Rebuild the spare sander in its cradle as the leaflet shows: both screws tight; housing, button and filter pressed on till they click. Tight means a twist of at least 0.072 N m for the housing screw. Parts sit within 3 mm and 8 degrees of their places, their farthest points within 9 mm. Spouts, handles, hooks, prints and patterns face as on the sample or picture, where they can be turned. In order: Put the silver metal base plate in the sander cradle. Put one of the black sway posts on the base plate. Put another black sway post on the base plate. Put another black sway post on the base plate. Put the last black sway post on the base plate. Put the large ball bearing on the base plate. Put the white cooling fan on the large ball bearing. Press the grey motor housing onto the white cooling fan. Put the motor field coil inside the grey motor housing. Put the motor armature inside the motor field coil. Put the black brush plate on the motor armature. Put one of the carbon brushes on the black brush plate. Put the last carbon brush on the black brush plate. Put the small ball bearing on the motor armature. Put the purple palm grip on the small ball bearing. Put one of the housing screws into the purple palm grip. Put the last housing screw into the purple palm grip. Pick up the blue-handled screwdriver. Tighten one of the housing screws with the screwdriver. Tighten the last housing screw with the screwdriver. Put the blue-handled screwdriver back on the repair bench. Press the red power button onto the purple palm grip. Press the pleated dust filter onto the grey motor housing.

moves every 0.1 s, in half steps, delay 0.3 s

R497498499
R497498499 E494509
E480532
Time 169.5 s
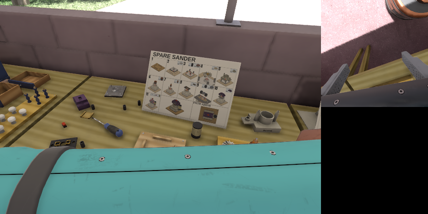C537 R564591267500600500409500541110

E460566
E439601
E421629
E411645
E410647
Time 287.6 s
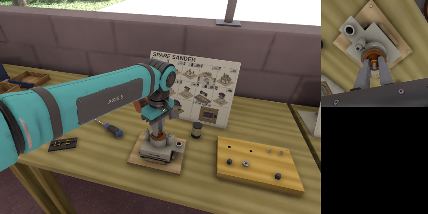C537 R502622370500600499430499429021

R499492499
R499480499
R497462497
R496444499
R483440500500496500500
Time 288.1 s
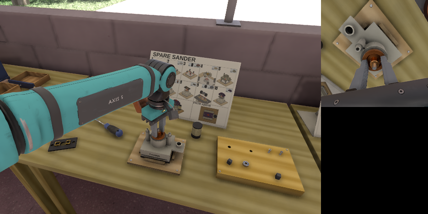C537 R502622370500600499430499429027

R462452501500490500500
R429470505500480500500
R394486507500470500500
R364494510500460500540
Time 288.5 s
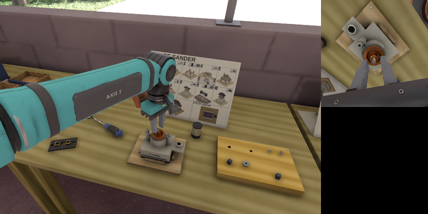C537 R501616370500600499430499428026

R344496512500456500540
R332498512501452502537
R328498514501452502500
R326502513501450502500
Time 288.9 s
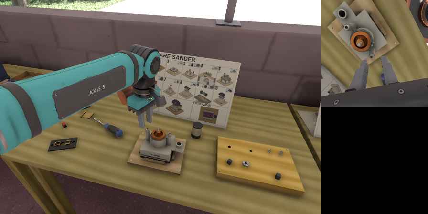C537 R488612371500600499440499420039

R325508514501450502500
R325524514501450502500
R326548514501450502500
R326572512500452502500
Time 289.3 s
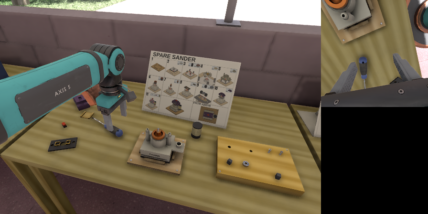C537 R462612374501600499463499407076

R326596514500450502500
R334606512500452502500
R346608511500456502500
R374592509502464502500
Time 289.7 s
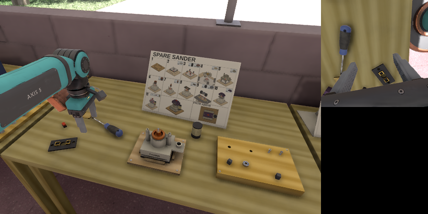C537 R432620376501600499492499400076

R407570506502474502500
R441544504502484502500
hold
R488508500
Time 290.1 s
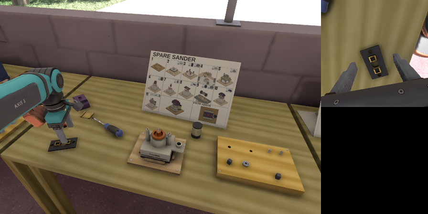C537 R411634378501600499513499401076

hold
hold
hold
R501508496500498502500
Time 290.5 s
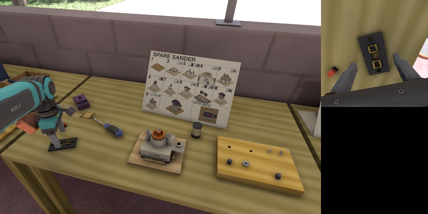C537 R403640379501600500520500402076

R503518495
R503522495
R503522497
R500522498
R500526498
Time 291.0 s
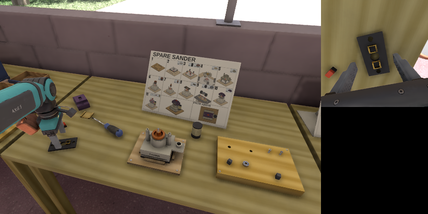C537 R403642379500600500521500402076

R500526498
R500520498
R500512498
hold
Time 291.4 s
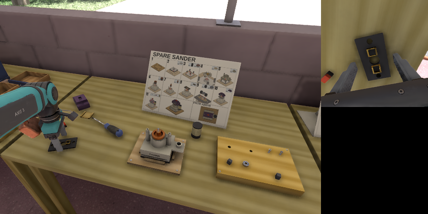C537 R404646379500600500521500402076

hold
R500498498500500500460
R500498498500500500460
R500498498500500500460
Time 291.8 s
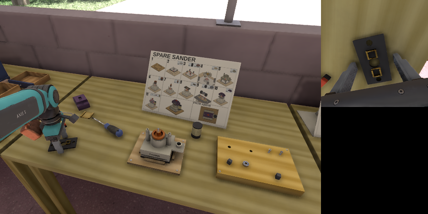C537 R404648379500600500521500402076

R500498498500500500460
R500498498500500500490
R500498498500500500490
R500498498500500500490
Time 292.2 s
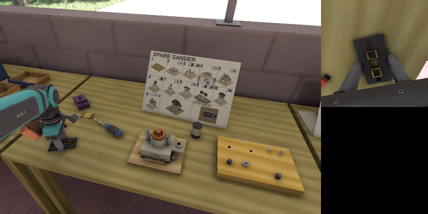C537 R404648379500600500521500402055

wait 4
R500486498
R505470497
R523440497502504500500
R548414494502506500500
R588392490500512500500
R621382488500516500500
R649378486500520498500
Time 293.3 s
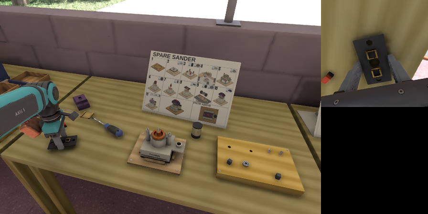C537 R405643379500600500520500402055

R665378485500522498500
R674390484500524498500
R677408483498524498500
R678440483498524498500
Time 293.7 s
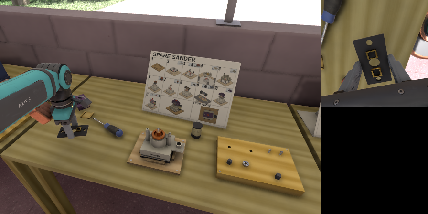C537 R423626377499600500512500401055

R679464484498524496500
R678484482500524496500
R680494482500524496500
R677498482500524498500
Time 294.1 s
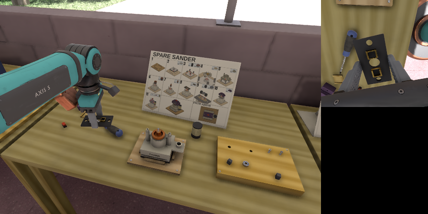C537 R450612375498600500499500400055

R675500485498524498500
R659500485498522498500
R640500487500518498500
R602510490500514498500
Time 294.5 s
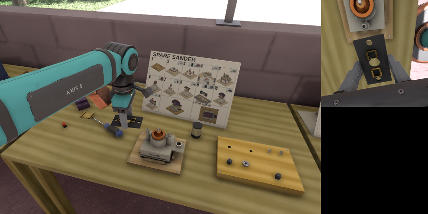C537 R478611373499600500487500401055

R568520492
R536530496500506498500
R516532498
R504524499
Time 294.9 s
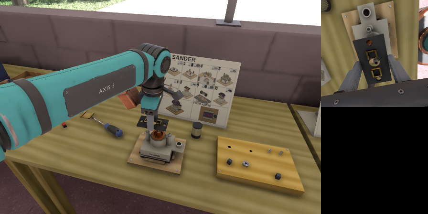C537 R499611371499600500477500403055

R500512498
hold
hold
R499500496
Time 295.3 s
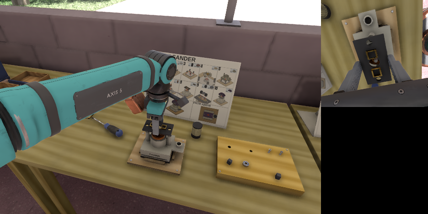C537 R502616371500600500475500403055

R499504494
R499506494
R499508494500500498500
R499510496
R499512496
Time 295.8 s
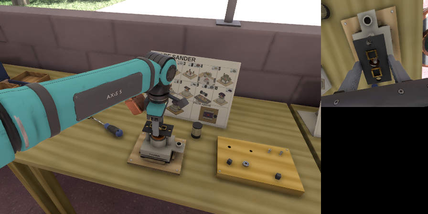C537 R502617370500600500475500403055

R500510498
R500508498
R500504498
hold
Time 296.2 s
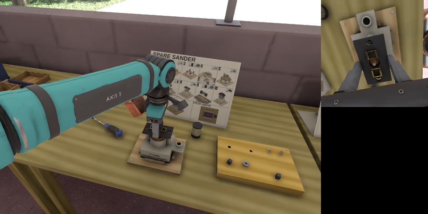C537 R502619370500600500475500403055

hold
R498498499
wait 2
R500504498
R500508498
R500512498
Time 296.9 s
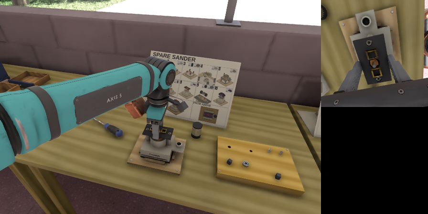C537 R502620370500600500475500403055

R498514499
hold
hold
hold
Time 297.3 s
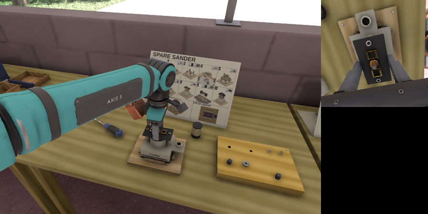C537 R502622370500600500475500403055

R500506498500500500510
R500506498500500500509
hold
R498498499
R498496499
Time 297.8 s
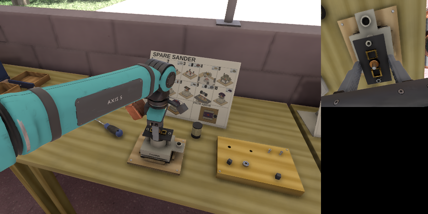C537 R502622370500600500475500403064

R498486499
R500472498
R505456497500502500500
R517450494502506500500
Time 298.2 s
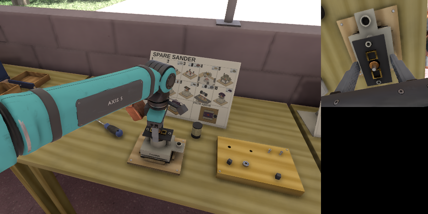C537 R502623370500600500475500403064

R546458486500514500500
R576474476500522500500
R615488466500532500500
R641496455500540500468
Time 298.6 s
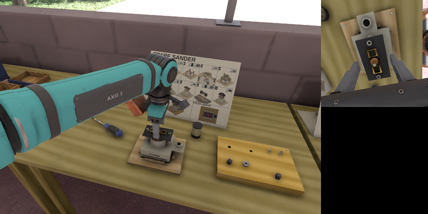C537 R503617369500600500474500404064

R661498450499546498500
R667504448499548498500
R671518448499550498500
R670538446499550498500
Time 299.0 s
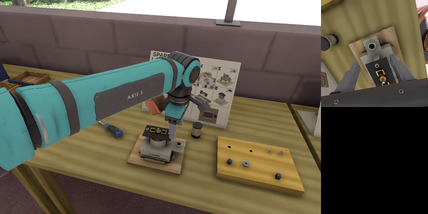C537 R521615364499600500458500409053

R659562449499546498500
R643578456499542498500
R609574466500532497500
R575556476500524497500
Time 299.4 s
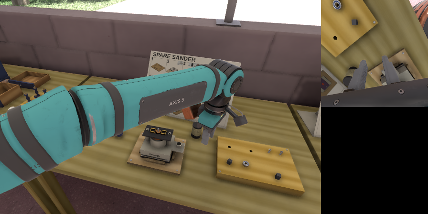C537 R547618357499600500435500424032

R542532487
hold
hold
hold
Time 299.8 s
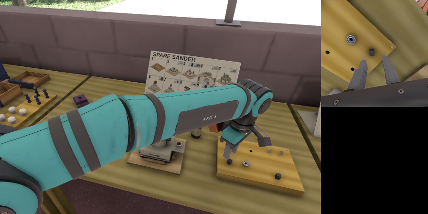C537 R565629351500600500423500436032

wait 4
R496496499
hold
hold
R494506501500496500500
R494516501500494500500
